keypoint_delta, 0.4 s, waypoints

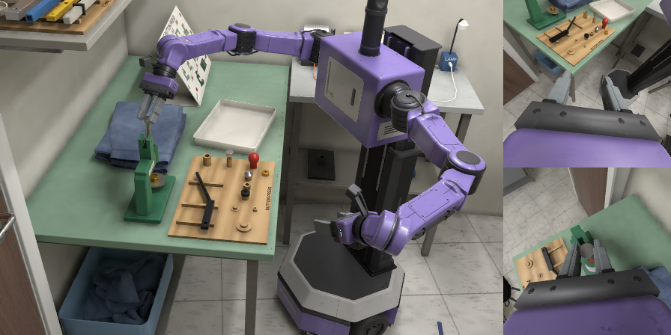R -275 762 1311, -30 70 -65, -91 0 42, 27. L 210 822 944, -43 52 74, 88 5 48, 57. Base. Camera 1027, 2 58 82, 100 -3 0

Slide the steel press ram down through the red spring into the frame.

R503498505475500512522500490 L500500500 B500500500
